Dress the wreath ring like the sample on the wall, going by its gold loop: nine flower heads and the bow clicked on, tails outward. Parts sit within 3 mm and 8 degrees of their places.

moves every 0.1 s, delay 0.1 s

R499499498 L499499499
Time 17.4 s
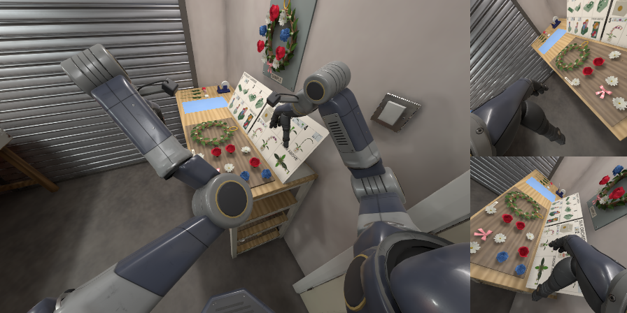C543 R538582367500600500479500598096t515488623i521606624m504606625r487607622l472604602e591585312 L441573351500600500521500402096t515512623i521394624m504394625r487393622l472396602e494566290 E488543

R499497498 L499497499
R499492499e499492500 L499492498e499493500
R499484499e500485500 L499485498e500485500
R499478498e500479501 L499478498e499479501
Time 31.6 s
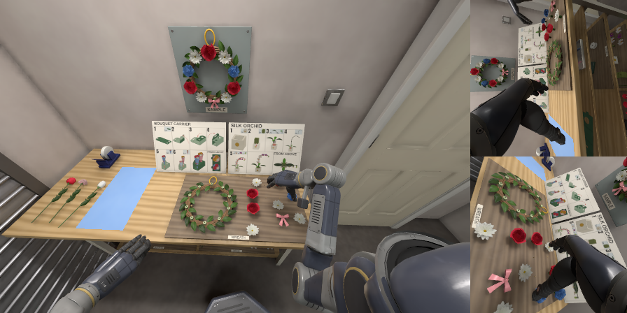C543 R549642348510599514419500559096t515488623i521606624m504606625r487607622l472604602e555636269 L415649288463573558422510438096t515512623i521394624m504394625r487393622l472396602e471625195 E488543

B523544463
B521541466
B519538469
B517534472
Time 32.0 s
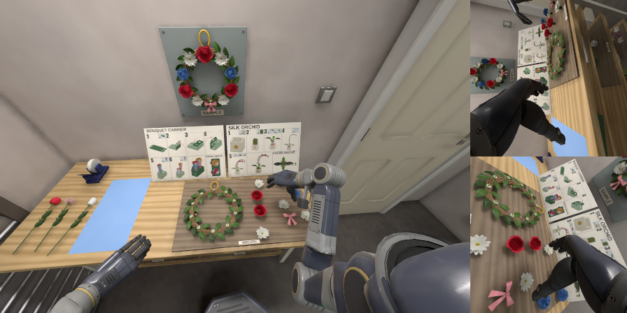C543 R549642348510599514419500559096t515488623i521606624m504606625r487607622l472604602e554636269 L415649288463573558422509438096t515512623i521394624m504394625r487393622l472396602e470625195 E488543

B516530475
B514527477
B512524480
B510520484
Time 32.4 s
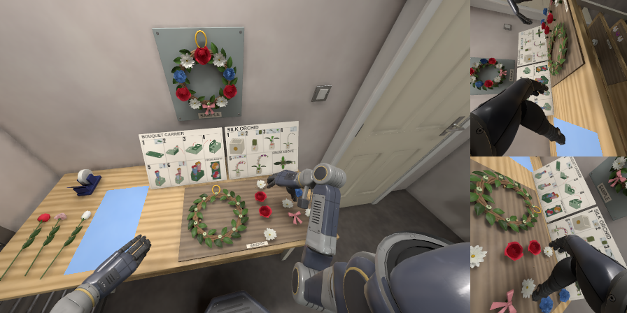C543 R549642347510599514419500559096t515488623i521606624m504606625r487607622l472604602e552636269 L415649288463573558422509438096t515512623i521394624m504394625r487393622l472396602e468625195 E488543

B508516487
B506512490
B504508493
B502504496
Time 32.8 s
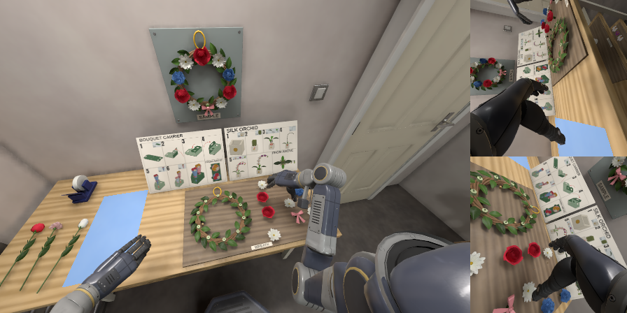C543 R549642347510599514419500559096t515488623i521606624m504606625r487607622l472604602e553636269 L415649288463573558422509438096t515512623i521394624m504394625r487393622l472396602e468625196 E488543

hold
hold
hold
hold
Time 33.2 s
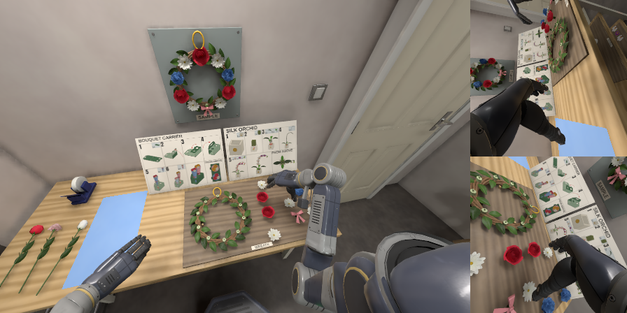C543 R549642347510599514419500559096t515488623i521606624m504606625r487607622l472604602e552636269 L415649288463573558422509438096t515512623i521394624m504394625r487393622l472396602e467625196 E488543

hold
E499502
E496515
E490535
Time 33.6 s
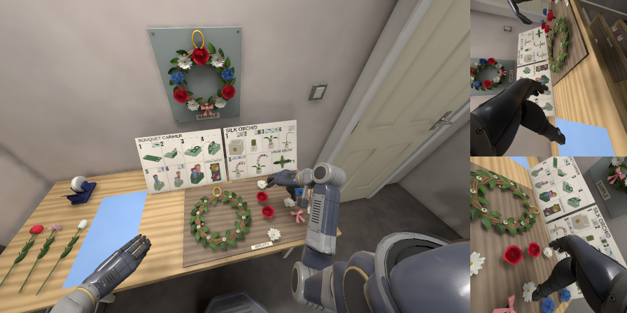C543 R549642348510599514419500559096t515488623i521606624m504606625r487607622l472604602e552636269 L415649288463573558422509438096t515512623i521394624m504394625r487393622l472396602e467625196 E488544

E486549
E487543
hold
hold
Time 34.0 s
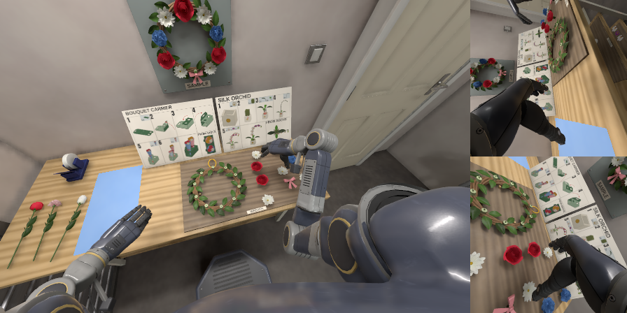C554 R543639352509599514416500555096t515488623i521606624m504606625r487607622l472604602e550633274 L412645285460573556425509434096t515512623i521394624m504394625r487393622l472396602e469622196 E485554

hold
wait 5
Ri501500500r500489501l500498501
Ri502500500m501500500r500458494l502476507
Ri502500500m502500500r502437467l506446496
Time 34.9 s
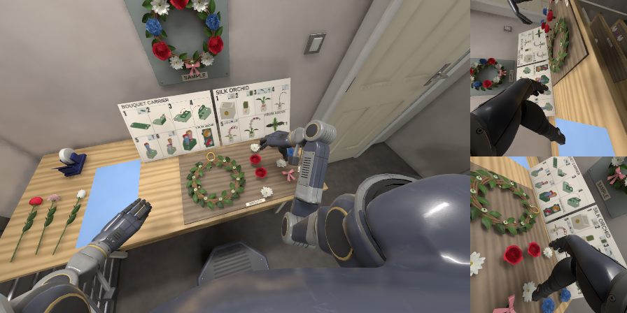C555 R542638353509599514416500554096t515488623i521606624m504606625r487604622l472604603e550633275 L411645285460573556426509434096t515512623i521394624m504394625r487393622l472396602e469622196 E485555

Rm502500500r503449447l507439468
Rr502476457l505461455
Rl501489465
Rl500501484
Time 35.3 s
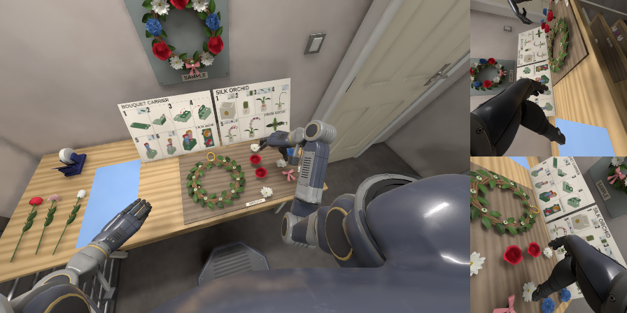C555 R542638353509599514416500554096t515488623i523606624m506606625r490539572l479538570e550633275 L411645285460573556426509434096t515512623i521394624m504394625r487393622l472396602e469622196 E485555

Rt500501500i501498501m500499500r500501495l500501494
R497502505502502499500t500509501i501488501m500491500l501500497
R493507515505506496500t500511501i500486501m500488500
R489511522508509494500t500510501i500489500m500488500
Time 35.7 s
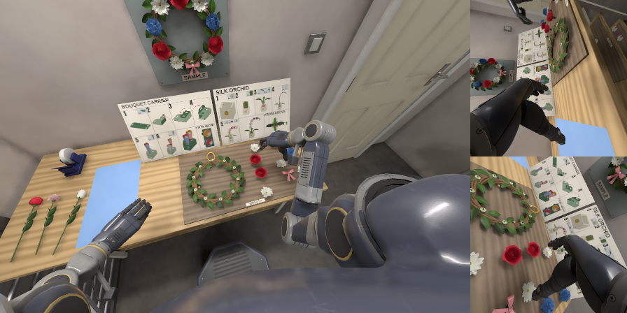C555 R541639354510598515417500555096t515490624i524601626m506604625r490540567l478539561e550633274 L411645285460573556426509434096t515512623i521394624m504394625r487393622l472396602e469622196 E485555

R487513526510511493500i500497499m500495500
R487514527510512492500t500501500m501500500
R487513526510513491500t500512501i500495501m500495500r500500498l500500498
R487513526510513490500t500503500i500500501m500497500r500500499l500500499
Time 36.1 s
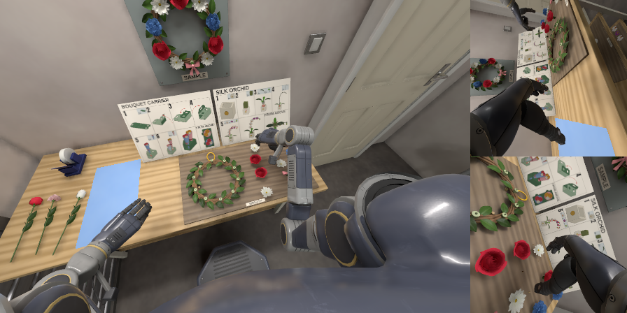C555 R537644365523594525426501568077t515500624i524591625m506594625r490540567l479539560e548633271 L411645285460573556426509434096t515512623i521394624m504394625r487393622l472396602e469622196 E485555

R487514526510512489500t500510501i500495501m500495500r500500499l500500499
R487515527509512489500t500497499i500502499m500501500r500500501l500500501
R486516528508512490500m500501500
R488516524507509492500t500495499
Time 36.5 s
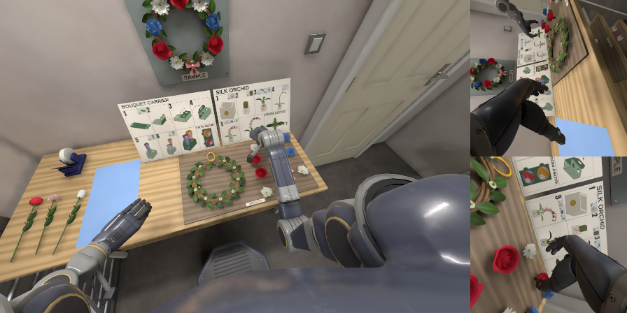C555 R532651378543585530441501580066t515508625i524587626m506589625r490540566l479539559e547633273 L411645285460573556426509434096t515512623i521394624m504394625r487393622l472396602e469622196 E485555

R491514517505505495500
R496509509503503498500
R499504502501501499500
hold
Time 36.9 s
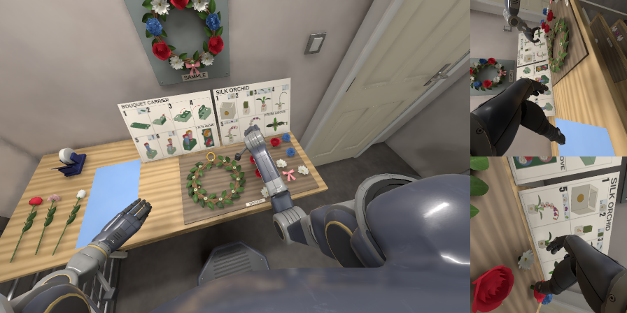C555 R529656386553579531449500586072t515503624i524590625m506591625r490540566l478539560e545632278 L412645285460573556426509434096t515512623i521394624m504394625r487393622l472396602e470621196 E485555

R500499499
hold
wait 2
R501499499
hold
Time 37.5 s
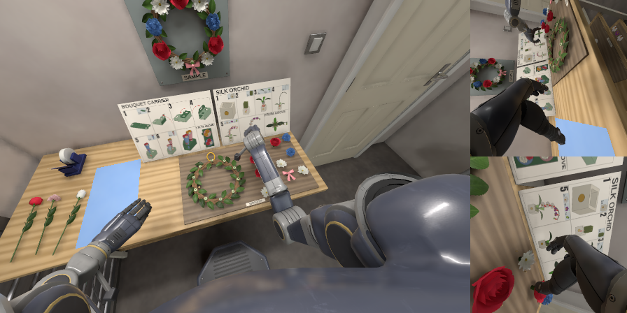C555 R528657386553579531449500586073t515503624i524590625m506591625r490540566l478539560e544632278 L411645285460573556426509434096t515512623i521394624m504394625r487393622l472396602e469621196 E485555

hold
R500501499500500501500
R501509500497500506500
R502519500494500511500
R502523501493500512500
